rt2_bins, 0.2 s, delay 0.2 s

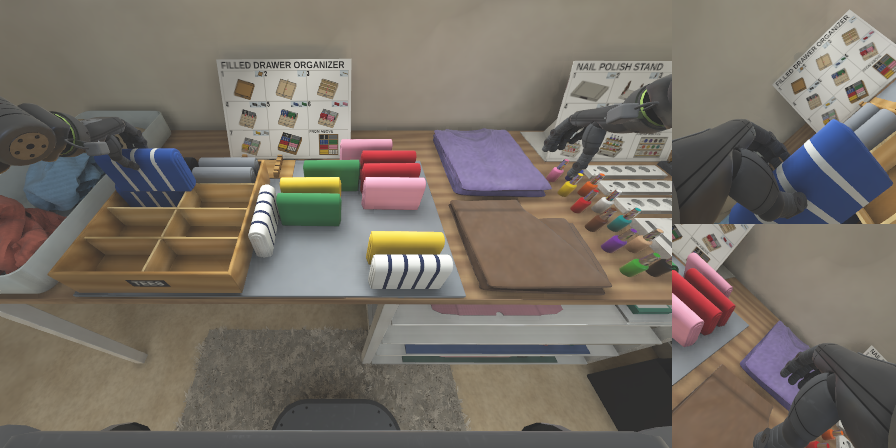R 524 -418 262, 0 0 -100, 100 0 0, 63, tips 12 1 105, 18 77 106, 4 77 106, -10 77 102, -23 78 90. L 569 408 235, 29 -1 -96, -96 0 -29, 33, tips 13 -15 104, 18 -61 105, 3 -61 105, -10 -61 102, -23 -57 92. Base. Head 0 50. Camera 130 0 546, 64 0 -77, 0 -100 0

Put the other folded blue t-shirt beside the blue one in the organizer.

0 128 128 128 128 128 128 58 128 128 128 128 128 128 128 128 128 128 128 128 128 128 128 131 141 121 128 128 128 197 128 128 128 128 128 128 128 128 128 128 128 128 128 128 128 128 128 128 128 128
